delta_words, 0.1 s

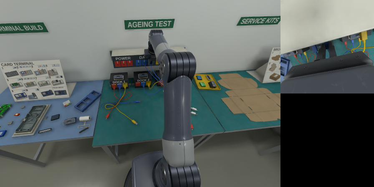R 78 428 706, -4 94 33, 99 0 11, 13. Base. Head -6 47. Camera 654, 0 73 68, 100 0 0

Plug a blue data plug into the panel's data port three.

R up 1 away 4 tipaway 1 open 15 B500500500
